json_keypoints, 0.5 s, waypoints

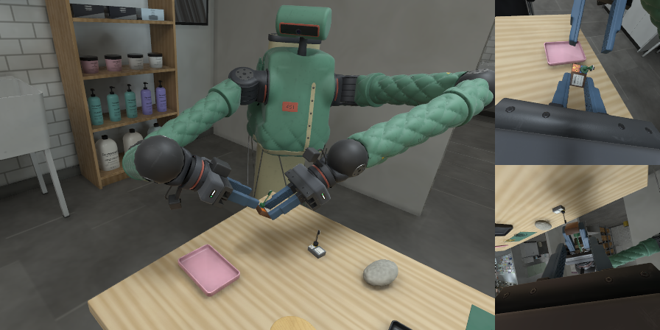R 854 -267 147, -22 83 -51, -97 -26 0, 40. L 846 -212 108, 22 -81 -54, -97 -26 0, 24. Camera 1410 -324 499, -89 8 -44, 6 100 6
{"right": {"points": [880.6, -366.8, 207.9, 883.2, -259.2, 147.0, 825.2, -274.6, 146.9]}, "left": {"points": [820.3, -114.1, 173.2, 824.9, -217.4, 108.5, 867.2, -206.2, 108.5]}}

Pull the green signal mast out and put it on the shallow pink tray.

{"right": {"points": [879.5, -368.0, 208.2, 882.1, -260.5, 147.1, 824.1, -275.8, 147.1]}, "left": {"points": [819.0, -115.9, 174.5, 835.1, -216.2, 109.8, 854.5, -211.1, 109.8]}}
